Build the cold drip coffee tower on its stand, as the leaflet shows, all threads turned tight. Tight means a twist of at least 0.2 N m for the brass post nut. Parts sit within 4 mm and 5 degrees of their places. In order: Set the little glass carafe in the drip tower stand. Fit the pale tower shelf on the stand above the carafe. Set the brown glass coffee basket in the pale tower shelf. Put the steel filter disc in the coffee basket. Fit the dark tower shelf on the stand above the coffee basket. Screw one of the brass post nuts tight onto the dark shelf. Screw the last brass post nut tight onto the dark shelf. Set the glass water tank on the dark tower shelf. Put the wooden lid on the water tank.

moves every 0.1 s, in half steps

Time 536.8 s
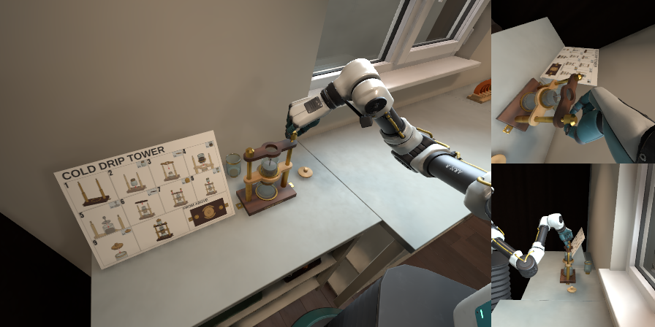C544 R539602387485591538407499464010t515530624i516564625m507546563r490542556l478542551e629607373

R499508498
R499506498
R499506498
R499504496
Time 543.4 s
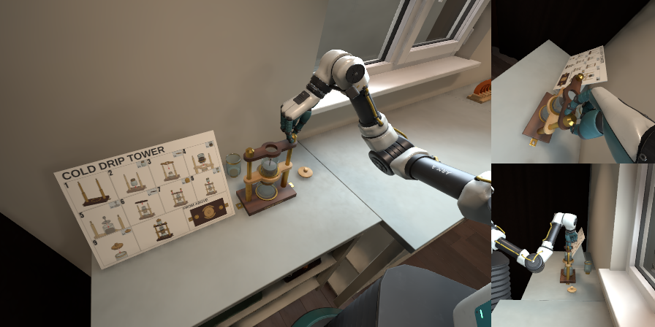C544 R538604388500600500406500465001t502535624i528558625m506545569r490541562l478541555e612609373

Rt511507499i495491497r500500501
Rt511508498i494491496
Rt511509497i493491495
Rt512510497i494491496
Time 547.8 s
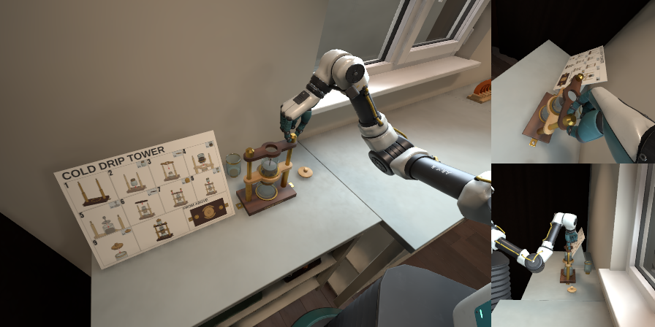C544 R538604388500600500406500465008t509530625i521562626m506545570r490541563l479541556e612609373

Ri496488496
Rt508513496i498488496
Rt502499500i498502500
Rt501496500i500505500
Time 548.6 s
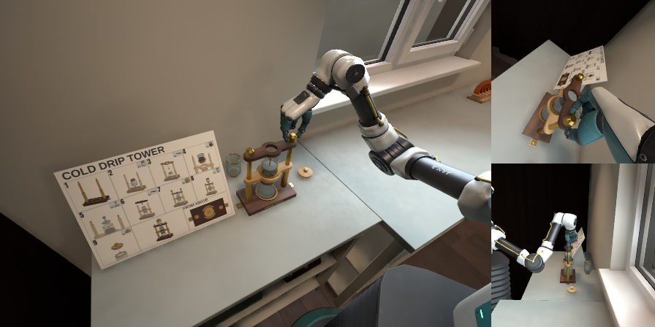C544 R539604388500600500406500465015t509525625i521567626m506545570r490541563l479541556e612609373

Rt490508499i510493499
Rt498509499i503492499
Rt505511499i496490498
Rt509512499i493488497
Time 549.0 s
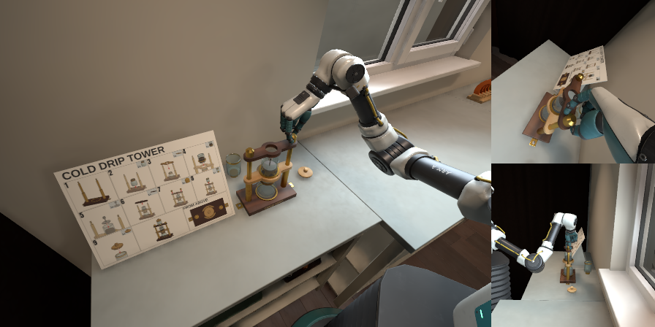C544 R538604388500600500406500465002t501535624i529558625m506545570r490541563l479541556e612609373

Rt511508500i494491498
Rt511507499i495491497
Rt511507498i495491496
Rt511508498i495491496
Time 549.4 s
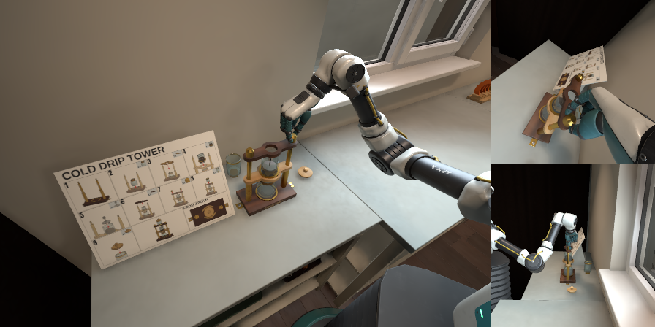C544 R538604388500600500406500465004t504533625i526559626m506545570r490541563l479541556e612609373

Rt511509497i494491496
Rt511511497i494490496
Rt511512496i495490496
Rt510513496i496489496
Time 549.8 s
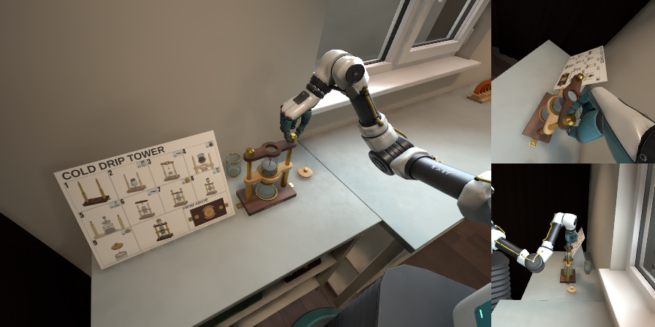C544 R538604388500600500406500465009t510530625i520562626m506545570r490541563l479541556e612609373

hold
Rt503500500i497501500
R501496496t501497500i499504500
Rt501496500i500505500
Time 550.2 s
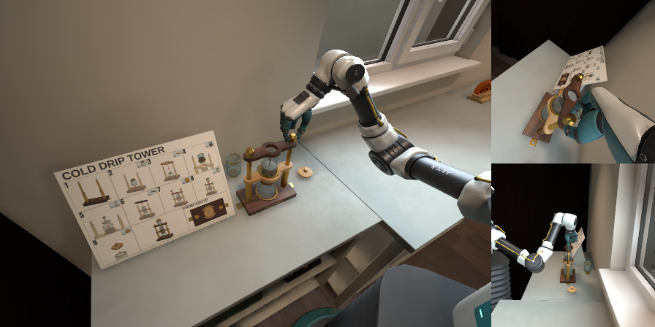C544 R538604388500600500406500465012t514528625i515565626m506545570r490541563l479541556e612609373

Rt497497499i503503499
Rt491500500i508500500
Rt486504500i512495500
Rt487507500i512493500
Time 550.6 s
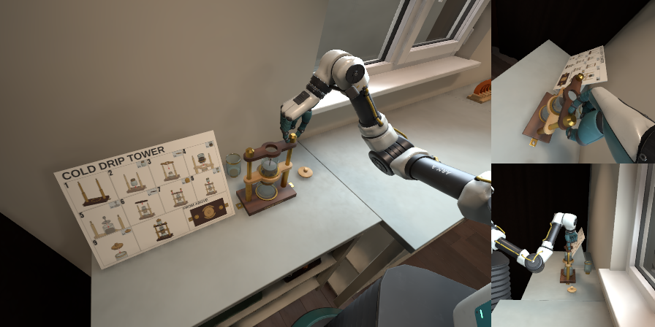C544 R538604388500600500406500465014t506526625i524566626m506545570r490541563l479541556e612609373

Rt494508499i506492499
Rt503510499i499491498
Rt509512499i494488497
Rt510512499i494489497
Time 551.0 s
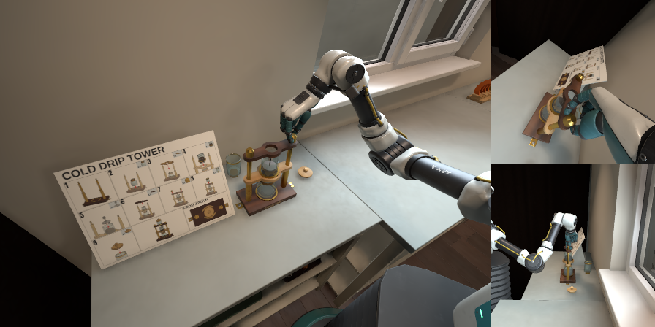C544 R538604388500600500406500465001t501535624i529557625m506545570r490541563l479541556e612609373

Rt511507500i495492498
Rt511507499i494492497
Rt512507498
Rt512508497i494491496
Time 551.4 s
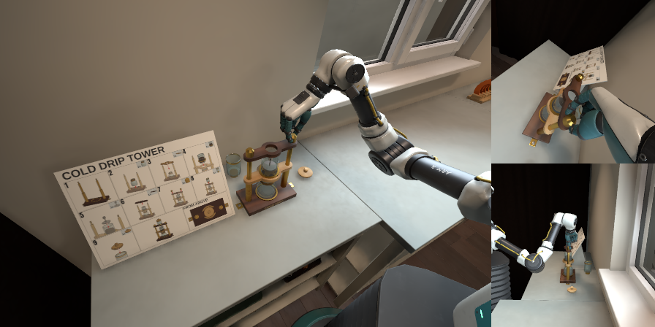C544 R538604388500600500406500465005t504532625i526559626m506545570r490541563l479541556e612609373

R501498498t512510497i494491496
Rt511511497i494490496
Rt510512496i495489496
Rt509513496
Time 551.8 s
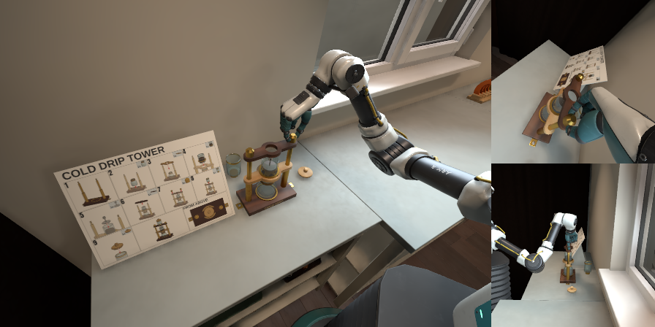C544 R538604388500600500407500465009t512529625i518562626m506545570r490541563l479541556e612609373

Ri499488496
Rt502498500i499503500
Rt501496500i500505500
Rt499496500i502505500
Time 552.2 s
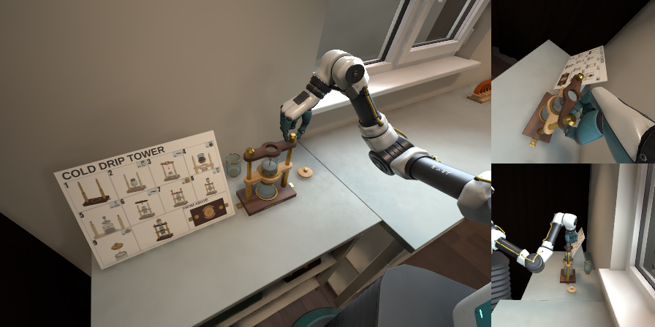C544 R538604388500600500406500465013t515527625i515565626m507545570r490541563l479541556e612609373

Rt493499500i506502500
Rt487503500i511497500
Rt486506500i513494500
Rt491508500i509493500
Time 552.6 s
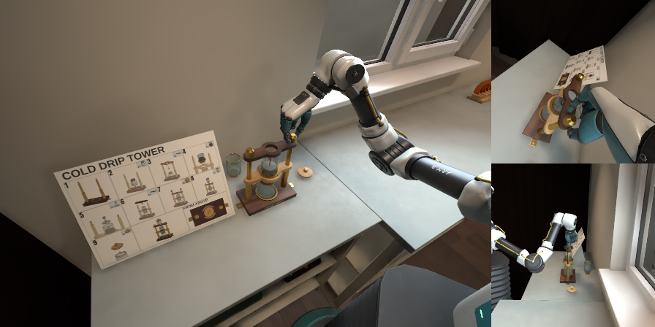C544 R538604388500600500406500465012t503528625i527565626m506545570r490541563l479541556e612609373

Rt499509499i501492499
Rt507511499i495489498
Rt510512498i493487496
Rt511507499i495491497
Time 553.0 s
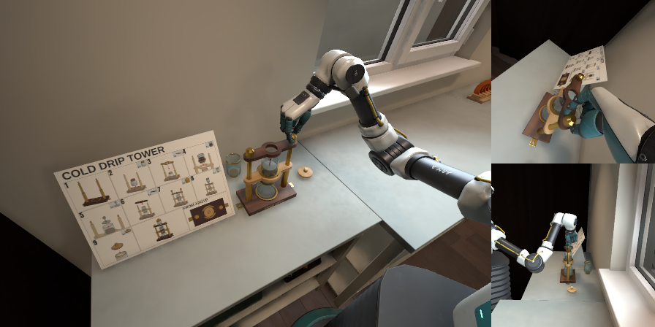C544 R538604388500600500406500465001t502536624i528558626m506545570r490541563l479541556e612609373

Ri495491497
Rt511507499i494491497
Rt511508498i494491496
Rt512509497i494491495
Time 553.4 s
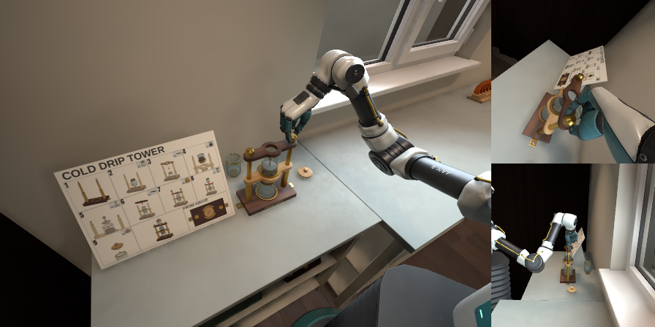C544 R538604388500600500407500465005t505532625i525560626m506545570r490541563l479541556e612609373

Rt512510497i495490496
Rt511512496i495489496
Rt510513496i496489496
hold
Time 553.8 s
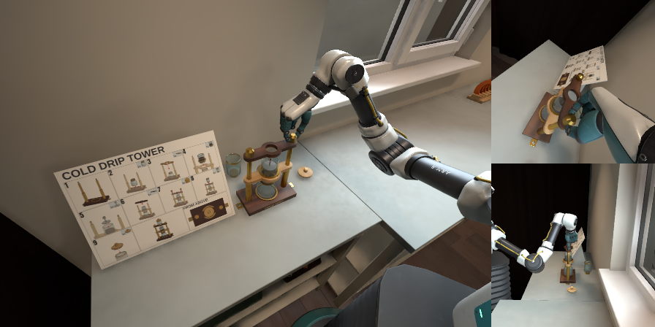C544 R538604388500600500406500465009t512529625i517563626m506545570r490541563l479541556e612609373

Rt503499500i498501500
Rt501496500i499504500
Rt500496500i500504500
Rt496498500i504503500
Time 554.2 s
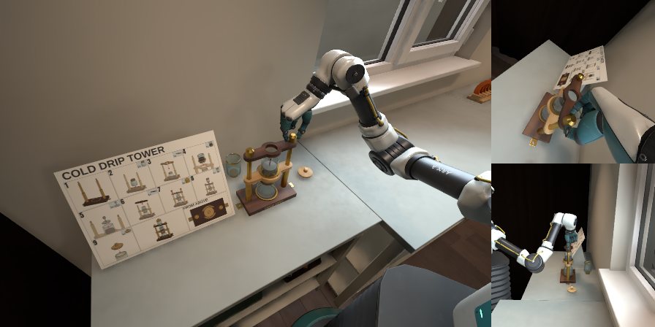C544 R539604388500600500406500465015t515526625i515566626m507545570r490541563l479541556e612609373

Rt490501500i510499500
Rt486505500i513495500
Rt488507500i511493500
Rt496508499i504492499
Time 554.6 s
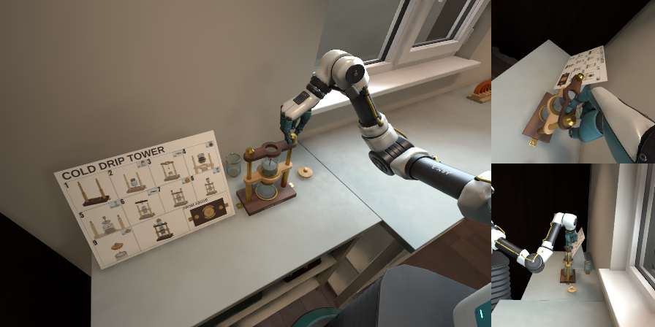C544 R538604388500600500406500465010t500529625i530563626m506545570r490541563l479541556e612609373

Rt505511499i497490498
Rt510512498i493488496
Rt511508499i494491497
hold
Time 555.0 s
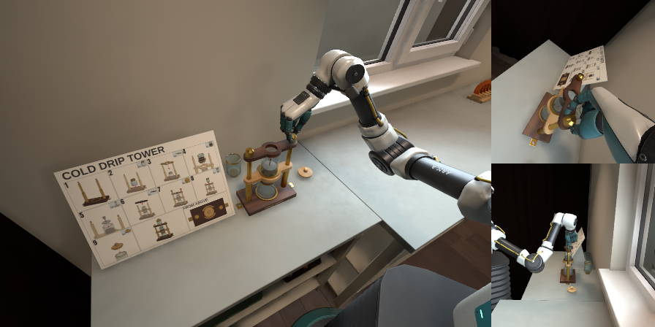C544 R538604388500600500406500465002t502535624i528558625m506545570r490541563l479541556e612609373

Rt511507499i495491497
Rt511508498i495491496
Rt511509497i494491496
Rt512510497i494491496
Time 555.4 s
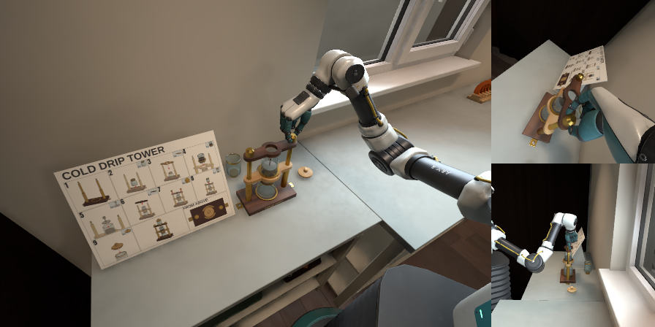C544 R538604388500600500407500465006t506532624i524560626m506545570r490541563l479541556e612609373

Rt511511497i494490496
Rt510512496i495489496
Rt509513496
Rt503500500i498501500
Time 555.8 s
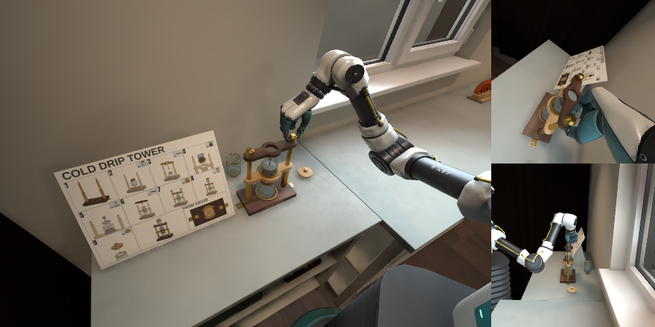C544 R538604388500600500406500465010t514529625i516563625m506545570r490541563l479541556e612609373

Rt501498500i499503500
Rt501496500i500505500
Rt498497500i502503500
Rt492499500i507501500
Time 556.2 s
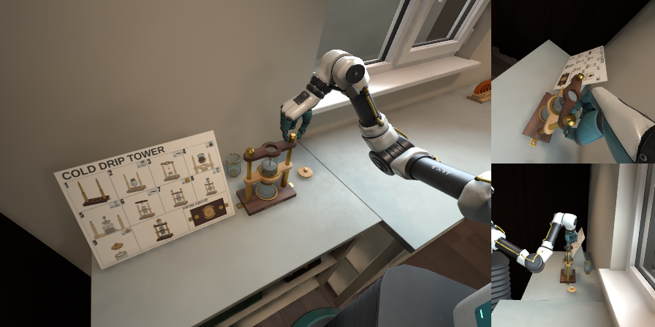C544 R539604388500600500406500465016t515525625i516567626m507545570r490541563l479541556e612609373

Rt487504500i512496500
Rt487507500i513493500
Rt493508499i508493499
Rt501509499i500491499
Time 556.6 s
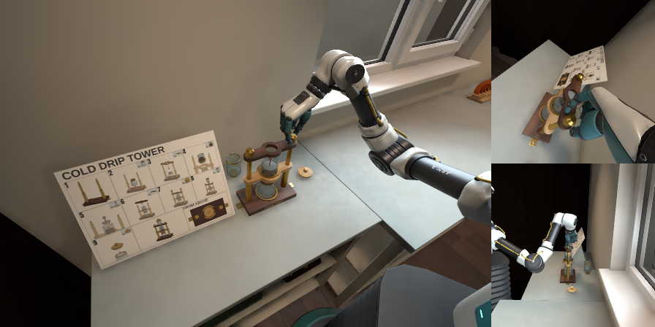C544 R538604388500600500406500465007t500531625i531561625m506545570r490541563l479541556e612609373

Rt508512498i494489497
Rt510512499i493488497
Rt511507499i495491497
Ri495491497
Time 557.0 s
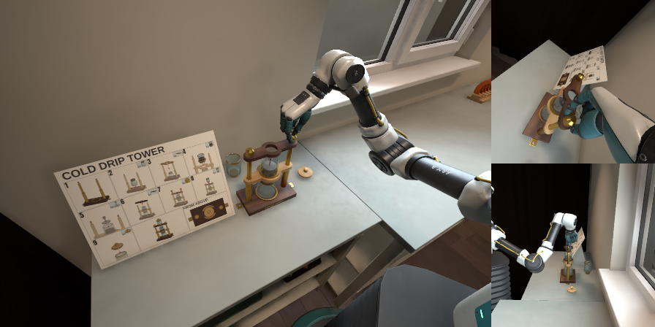C544 R538604388500600500406500465001t502535624i528558626m506545570r490541563l479541556e612609373

Rt511507498i494492496
Rt511509498i493492496
Rt512510497i494491496
Rt511511497i494490496
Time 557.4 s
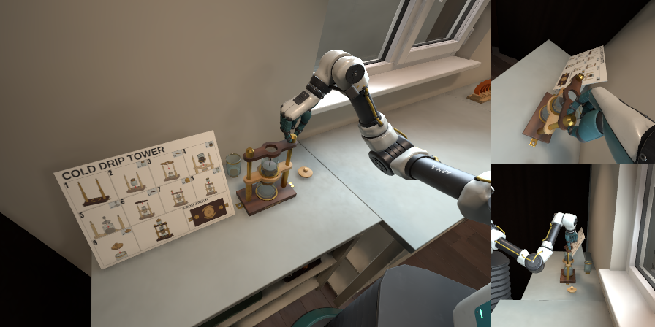C544 R538604388500600500406500465007t507531625i522561626m506545570r490541563l479541556e612609373

Rt511512496
Ri496488496
Rt508513496
Rt502499500i499502500
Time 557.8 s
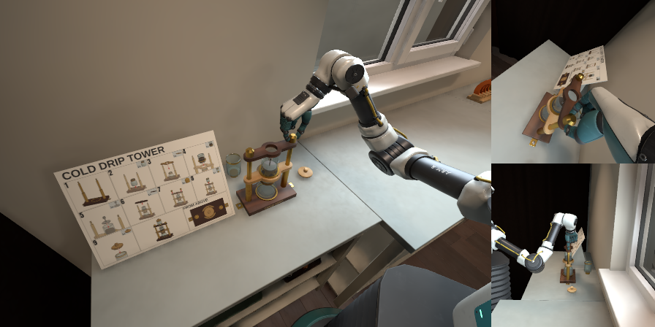C544 R538604388500600500406500465010t515529625i515563625m507545570r490541563l479541556e612609373

Rt500496500i500505500
Rt499496500i501505500
Rt494498500i505502500
Rt489502500i511498500
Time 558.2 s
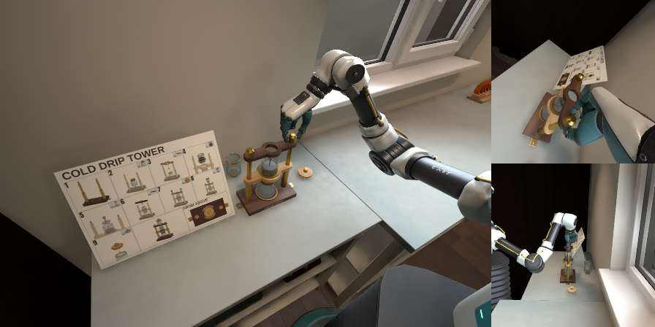C544 R539604388500600500406500465016t513525625i517568626m506545570r490541563l479541556e612609373

Rt486506500i513494500
Rt490508500i510493500
Rt497509499i502492499
Rt506511499i496490498
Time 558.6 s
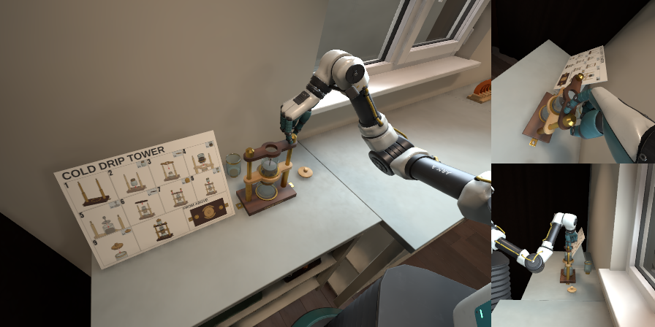C544 R538604388500600500406500465007t500531625i531561626m506545570r490541563l479541556e612609373

Rt510512498i493488496
Rt511507499i495491497
Ri495491497
Rt511507499i495491497
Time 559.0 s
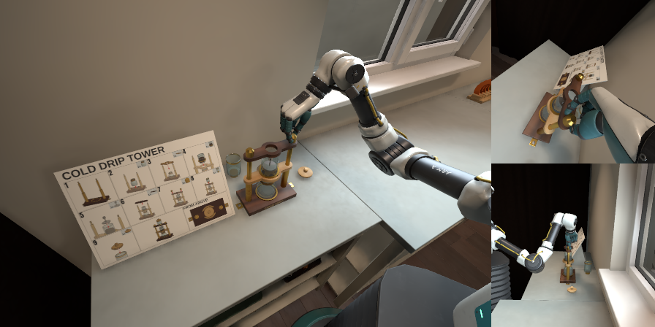C544 R538604388500600500406500465003t503534624i527559626m506545570r490541563l479541556e612609373

Rt511508498i494491496
Rt511509497i494491496
Rt512510497i494490496
Rt511511496i495490496
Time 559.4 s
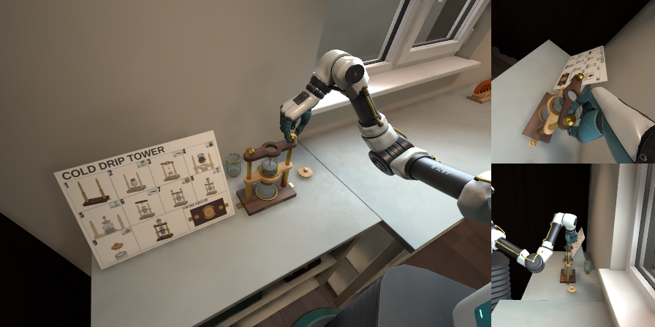C544 R538604388500600500406500465007t507531625i522561626m506545570r490541563l479541556e612609373

Rt510512496i496489496
Rt509513496
Rt503500500i498501500
Rt501497500i499504500
